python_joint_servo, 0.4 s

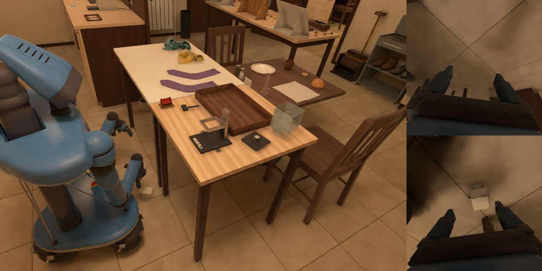R joints -43 5 92 0 -97 85, 365 51 183, 0 0 -100, 67 74 0, 92. L joints 24 1 128 0 -105 0, 451 382 373, 38 17 -91, -41 91 0, 94. Torso joints 98. Base. Camera -124 -1047 1555, 55 56 -63, 75 -66 6
right.servo_j([-0.755, 0.090, 1.605, -0.003, -1.691, 1.489])
right.gripper.move(0.092)
left.servo_j([0.422, 0.024, 2.242, 0.000, -1.831, -0.004])
left.gripper.move(0.094)
torso.move(0.098)
base.move(0.000, 0.000, 0.000)

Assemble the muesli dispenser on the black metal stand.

right.servo_j([-0.754, 0.090, 1.612, -0.003, -1.698, 1.489])
left.servo_j([0.422, 0.027, 2.244, 0.000, -1.837, -0.004])
torso.move(0.089)
